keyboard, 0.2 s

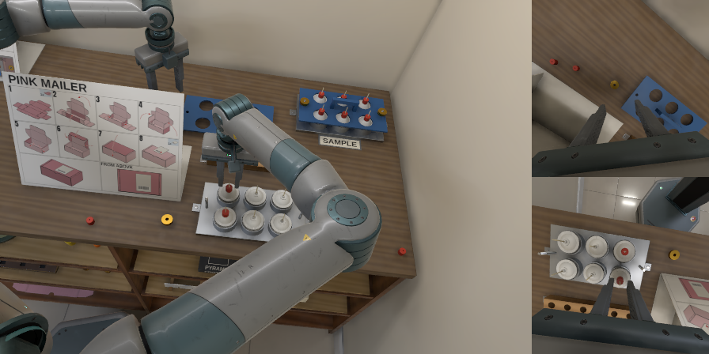R 4 852 529, 0 100 0, -100 0 6, 30. L -185 818 794, 0 100 0, 75 0 66, 67. Base. Camera 950, 10 84 54, 99 -12 0

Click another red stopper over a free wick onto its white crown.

R> a26 r20 s6 k1 e3 z16
